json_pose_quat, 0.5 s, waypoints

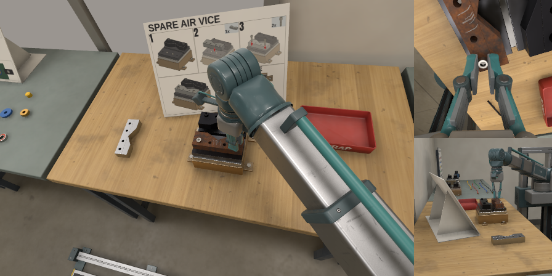R 543 -477 125, 0 1 -100, -31 -95 -1, 12. Base. Camera 480 -183 638, 23 -48 -84, -96 -24 -12
{"arm": {"position": [0.543, -0.477, 0.125], "rotation": [0.003, -0.988, 0.155, -0.001], "gripper": 0.012}, "base": [0.000, 0.000, 0.000]}

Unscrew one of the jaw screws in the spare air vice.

{"arm": {"rotation": [0.002, -0.955, -0.296, -0.001], "gripper": 0.000}}
